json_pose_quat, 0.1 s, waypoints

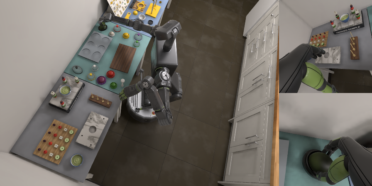R 590 -573 34, 0 -1 -100, 64 -76 1, 47, tips 14 15 124, 24 77 125, 6 77 126, -10 43 56, -22 42 51. L 292 367 387, 0 -1 -100, -98 -19 0, 96, tips 15 12 123, 21 -106 124, 4 -106 125, -13 -107 122, -28 -104 102. Base. Camera 354 901 1593, -10 -41 -91, -99 -2 12
{"right": {"position": [0.590, -0.573, 0.034], "rotation": [0.003, 0.939, 0.343, 0.001], "gripper": 0.047, "thumb": [0.014, 0.015, 0.124], "index": [0.024, 0.077, 0.125], "middle": [0.006, 0.077, 0.126], "ring": [-0.010, 0.043, 0.056], "little": [-0.022, 0.042, 0.051]}, "left": {"position": [0.292, 0.367, 0.387], "rotation": [0.004, 0.773, -0.635, 0.002], "gripper": 0.096, "thumb": [0.015, 0.012, 0.123], "index": [0.021, -0.106, 0.124], "middle": [0.004, -0.106, 0.125], "ring": [-0.013, -0.107, 0.122], "little": [-0.028, -0.104, 0.102]}, "base": [0.000, 0.000, 0.000]}

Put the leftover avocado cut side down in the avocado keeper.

{"right": {"position": [0.590, -0.573, 0.035], "rotation": [0.002, 0.938, 0.346, 0.001], "gripper": 0.034, "thumb": [0.015, 0.015, 0.124], "index": [0.024, 0.077, 0.126], "middle": [0.007, 0.077, 0.126], "little": [-0.021, 0.042, 0.051]}, "left": {"position": [0.293, 0.367, 0.386], "rotation": [0.003, 0.773, -0.634, 0.001]}, "base": [0.000, -0.001, 0.000]}
